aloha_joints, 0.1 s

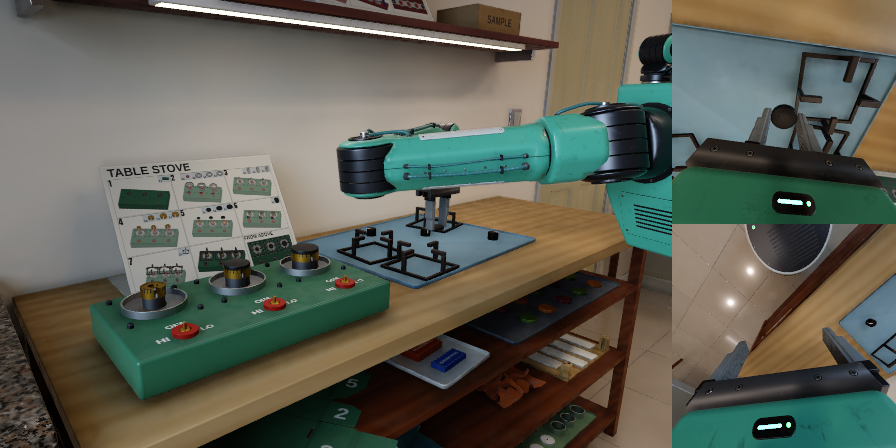R joints 116 53 -80 135 -56 100 -77, 341 -198 295, 0 0 -100, 28 96 0, 110. L joints 75 67 -74 123 86 -94 74, 471 317 91, 0 0 -100, -32 95 0, 37. Torso joints 568. Base. Camera -522 961 381, 91 -35 -24, -36 -93 0
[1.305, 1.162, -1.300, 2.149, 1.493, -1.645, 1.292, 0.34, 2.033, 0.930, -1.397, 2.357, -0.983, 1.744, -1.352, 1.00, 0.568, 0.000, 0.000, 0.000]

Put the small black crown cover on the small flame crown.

[1.291, 1.311, -1.272, 2.165, 1.523, -1.633, 1.165, 0.24, 2.033, 0.929, -1.397, 2.357, -0.984, 1.744, -1.352, 1.00, 0.568, 0.000, 0.000, 0.000]
